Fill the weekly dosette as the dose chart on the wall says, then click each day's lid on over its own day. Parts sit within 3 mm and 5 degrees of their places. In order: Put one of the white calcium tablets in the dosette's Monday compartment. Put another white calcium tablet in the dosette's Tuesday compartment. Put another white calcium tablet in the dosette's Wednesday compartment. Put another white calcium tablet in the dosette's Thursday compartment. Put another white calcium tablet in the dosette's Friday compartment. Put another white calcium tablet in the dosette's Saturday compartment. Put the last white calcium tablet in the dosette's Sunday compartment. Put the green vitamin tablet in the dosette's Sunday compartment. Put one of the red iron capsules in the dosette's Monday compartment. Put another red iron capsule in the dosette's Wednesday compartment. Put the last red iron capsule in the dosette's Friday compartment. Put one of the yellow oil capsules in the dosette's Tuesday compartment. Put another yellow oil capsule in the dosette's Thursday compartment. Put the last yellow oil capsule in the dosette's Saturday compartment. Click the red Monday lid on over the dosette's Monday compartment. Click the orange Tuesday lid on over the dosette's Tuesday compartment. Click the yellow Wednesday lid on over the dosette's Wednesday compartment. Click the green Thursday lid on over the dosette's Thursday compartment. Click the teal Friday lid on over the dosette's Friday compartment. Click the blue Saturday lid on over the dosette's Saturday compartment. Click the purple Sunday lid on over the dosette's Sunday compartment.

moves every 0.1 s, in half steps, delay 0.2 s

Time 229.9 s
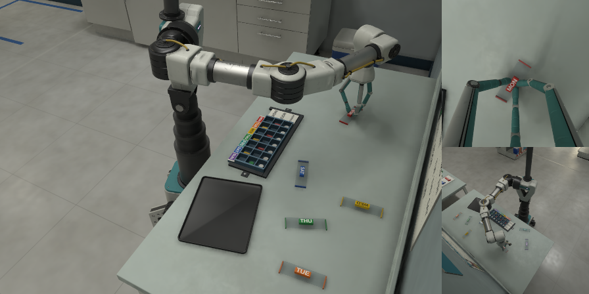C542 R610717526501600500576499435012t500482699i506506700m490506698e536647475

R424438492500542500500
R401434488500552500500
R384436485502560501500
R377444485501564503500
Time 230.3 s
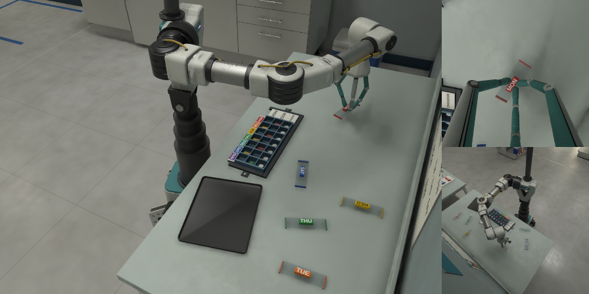C542 R603710525501600500566499425012t500482699i506506700m490506698e533644470

R375462484501564503500
R374478485501566503500
R374490485499566502500
R374496485499566502500
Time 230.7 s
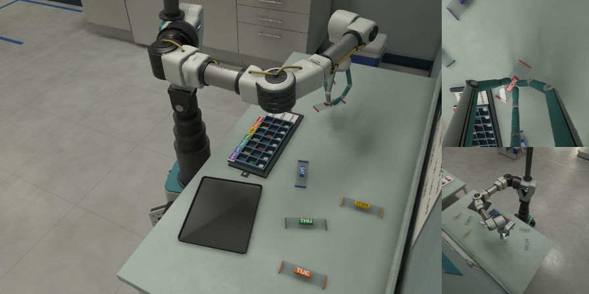C542 R584702522501600500538500408012t500482699i506506700m491506698e526641457

R374498485501564503500
R374500485501564503500e442502439
R373500482501564503500
R375498484499564502500
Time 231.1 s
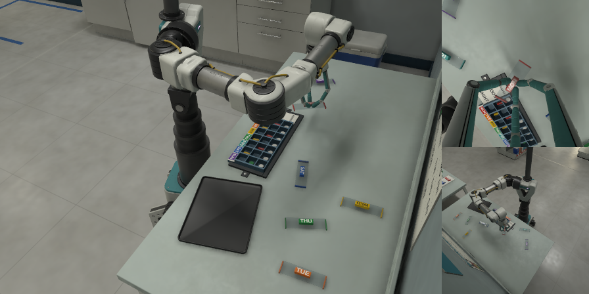C542 R565701519501600500504500400012t500482699i506506700m491506698e518641447

R383498486499562502500
R396498488499558502500
R417502492502550501500
R441506495502540501500
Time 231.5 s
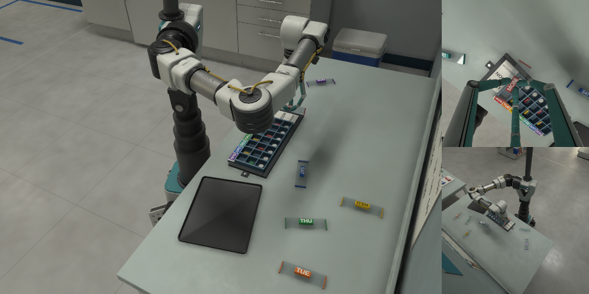C542 R544701516501600500467500405012t500482699i506506700m491506698e507641437

R465514499502526501500
R483518501499514502500
hold
hold
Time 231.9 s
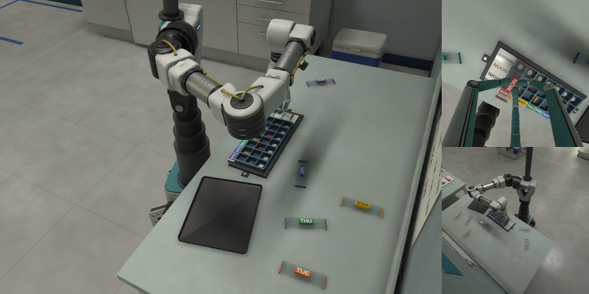C542 R537703516501600500452501412012t500482699i506506700m491506698e504642435

hold
hold
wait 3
R499512502496494495500
R502526501491488492500
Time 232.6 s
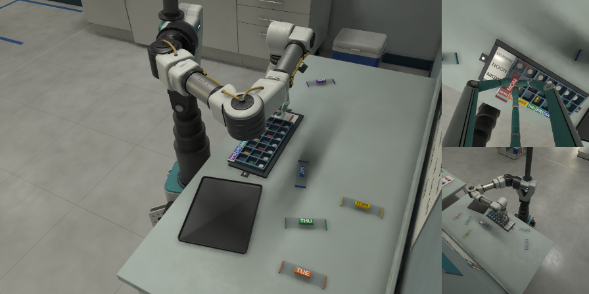C542 R537704515500600500451500413012t500482699i506506700m491506698e504643435

R501536503489488491500
R498536503491492492500
R498528503i496493498m500499500
R498520503
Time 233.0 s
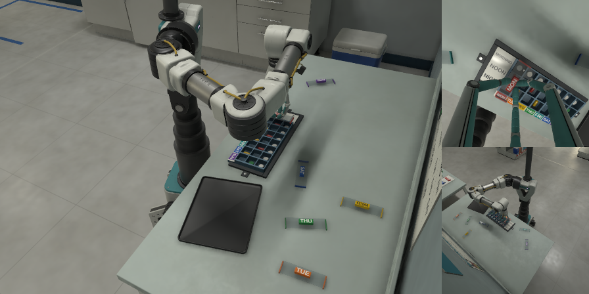C542 R537708515504600496455498411012t500482699i506506700m491506698e505644435

R499512502
R502508501
R503504499
R504502498502500501500
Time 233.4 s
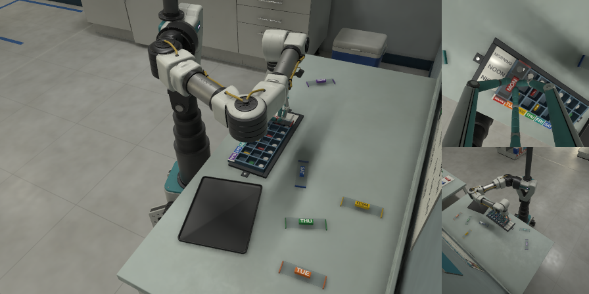C542 R537712515505600494456497410012t500482699i506505700m490506698e505645436

R506502499504500505500
R504504500506500509500i495495498m501499500
R502508501506500509500
R502512501505500508500
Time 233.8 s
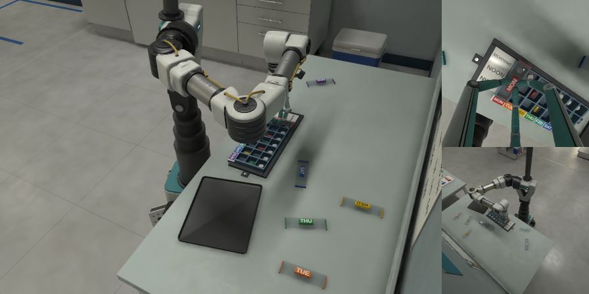C542 R538713515503600496456498410012t500482699i505505700m490506698e505646435

R499514502
R499518502
R499522502e495506497
R499526502i497493498m502499499
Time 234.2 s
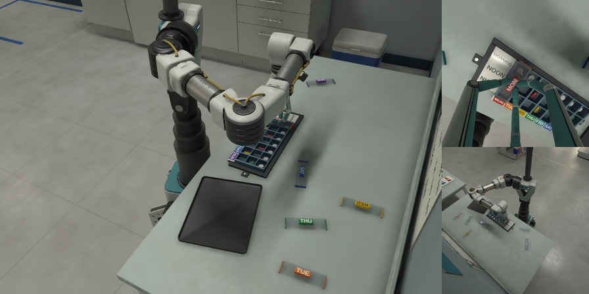C542 R538714515501600498456499410012t500483699i505507699m490506698e504647435

hold
hold
hold
R497510501i497495499m501498500
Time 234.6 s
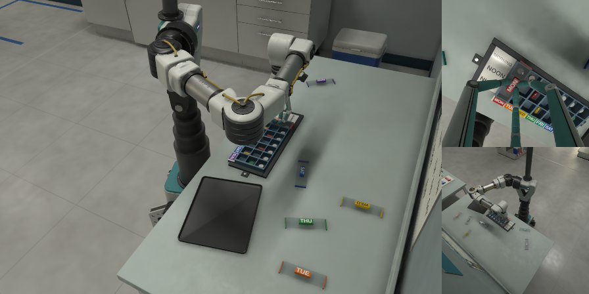C542 R538714515501600499456499410012t500484698i505508698m490507698e504647434

R497500501t500501500i499498500m500499500
R497496501t500499500i501500500m499500500
R496492502t500499500i501501500m499501500
R496482502t500498500i502501500m498501500
R497472498t500498500i502501500m497502500
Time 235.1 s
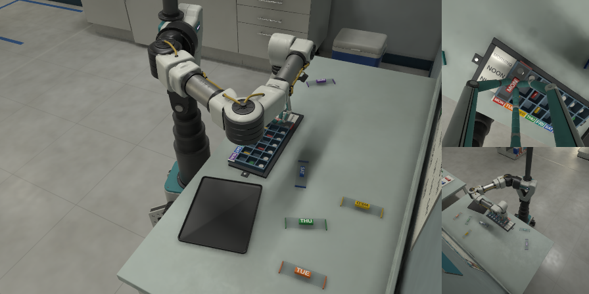C542 R538714515500600499456499410012t500483698i505507698m490507698e504647434

R498458477t500497500i503502500m497502500
R498450448i506502500m496502500
R497452412t500499501i509502501m496502501
R496464381i508501501m496501501
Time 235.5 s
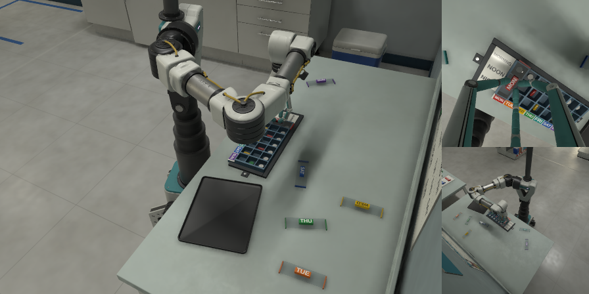C542 R538710513500600498456498410020t500479698i508510698m487509698e502644433

R496478362i506501501
R497488353500498500500i503500500
R497494350e371496450
R497496350e375498457
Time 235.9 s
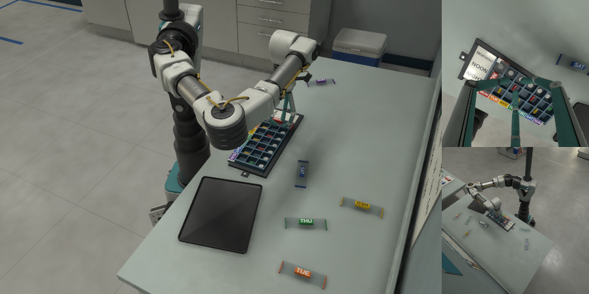C542 R538705495500600499456499410029t500479699i517511699m483510699e484643423

R497498350e383496467
R497498350500500500500e392498476
R497498350
R497498350
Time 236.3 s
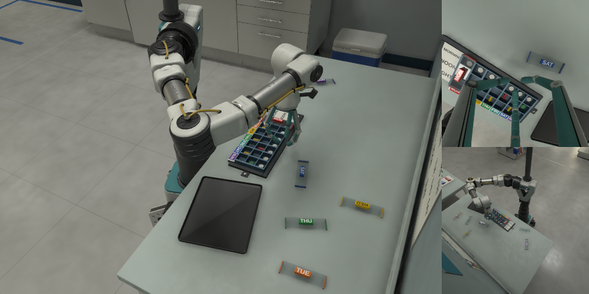C542 R538704471500600499457499410029t500479699i518511699m482510699e466643418

R497498350
R497498350
R497498350498498499500
R497498350
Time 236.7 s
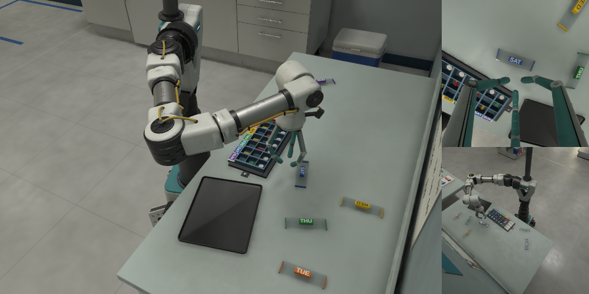C542 R537704451500600500457500410029t500479699i518511699m482510699e457643416

R497498350
R497498350
R497498350500500500500
R497496350
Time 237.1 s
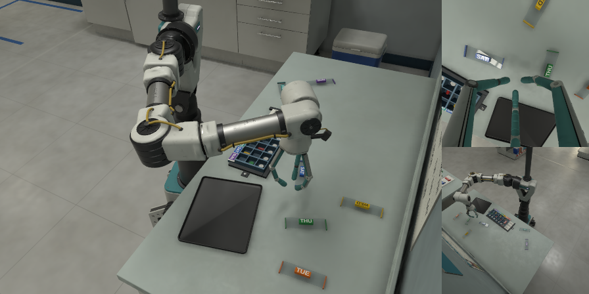C542 R537704427500600500457500410029t500479699i518511699m482510699e449643416

R495496349
R497496350498498499500e523496501
R497498350e535492501
R497498353
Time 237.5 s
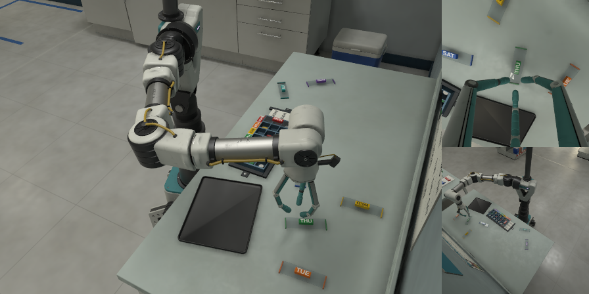C542 R537704404500600501457501410029t500479699i518511699m482510699e449643416

R496498362
R495498378
R495510404
R496522433
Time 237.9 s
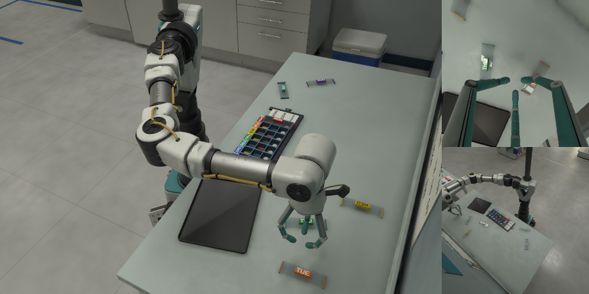C542 R536705378500600501458501409029t500479699i518511699m482510699e457642416

R498528463
R498526482
R499516494
hold
